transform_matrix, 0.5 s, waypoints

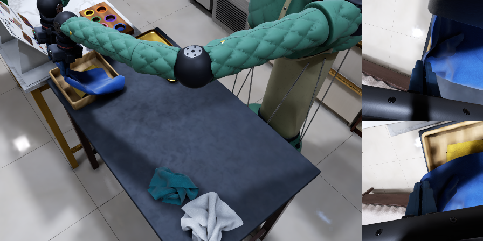R 926 -389 180, 30 11 -95, -94 -10 -31, 2. L 913 -281 181, 32 -3 -95, -94 -12 -31, 3. Base. Camera 992 712 1104, -30 -50 -81, -86 51 0
right matrix: 0.131 -0.944 0.302 0.926 -0.989 -0.103 0.108 -0.389 -0.071 -0.313 -0.947 0.180; gripper: 0.002
left matrix: 0.102 -0.942 0.320 0.913 -0.993 -0.118 -0.029 -0.281 0.065 -0.315 -0.947 0.181; gripper: 0.003
base: 0.000 0.000 0.000

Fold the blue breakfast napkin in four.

right matrix: 0.130 -0.942 0.309 0.930 -0.989 -0.101 0.109 -0.389 -0.071 -0.319 -0.945 0.181; gripper: 0.004
left matrix: 0.102 -0.938 0.332 0.917 -0.992 -0.119 -0.031 -0.280 0.068 -0.326 -0.943 0.181; gripper: 0.004
